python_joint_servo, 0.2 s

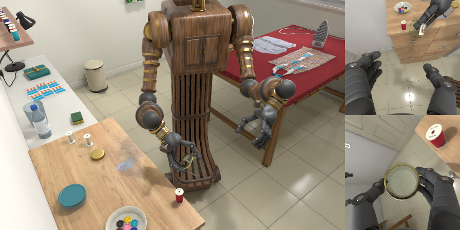R joints 25 13 90 -131 74 -72, 704 -187 96, 57 57 -59, 0 -72 -70, 67, tips 0 -43 145, 23 36 146, 0 41 147, -23 38 147. L joints 42 -4 84 -141 98 -150, 698 50 188, 29 -68 -67, -95 -27 -14, 96, tips 0 58 145, 23 -56 147, 0 -56 147, -23 -56 147. Torso joints 855. Camera 1425 -358 895, -79 12 -60, 17 99 -3
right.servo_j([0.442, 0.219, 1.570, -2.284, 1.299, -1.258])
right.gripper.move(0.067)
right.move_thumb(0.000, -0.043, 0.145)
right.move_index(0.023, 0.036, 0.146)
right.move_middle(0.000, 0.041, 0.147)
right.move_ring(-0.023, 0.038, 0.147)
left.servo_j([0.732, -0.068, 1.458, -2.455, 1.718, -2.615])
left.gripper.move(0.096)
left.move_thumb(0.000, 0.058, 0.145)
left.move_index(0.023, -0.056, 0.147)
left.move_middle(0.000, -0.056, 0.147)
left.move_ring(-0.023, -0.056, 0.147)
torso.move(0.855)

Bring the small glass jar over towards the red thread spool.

right.servo_j([0.466, 0.130, 1.482, -2.247, 1.210, -1.428])
right.gripper.move(0.052)
right.move_thumb(0.000, -0.010, 0.136)
right.move_index(0.023, 0.018, 0.143)
right.move_middle(0.000, 0.018, 0.143)
right.move_ring(-0.023, 0.020, 0.144)
left.servo_j([0.758, -0.137, 1.323, -2.518, 1.634, -2.743])
left.move_thumb(0.000, 0.058, 0.144)
left.move_index(0.023, -0.056, 0.146)
left.move_middle(0.000, -0.056, 0.146)
left.move_ring(-0.023, -0.056, 0.146)
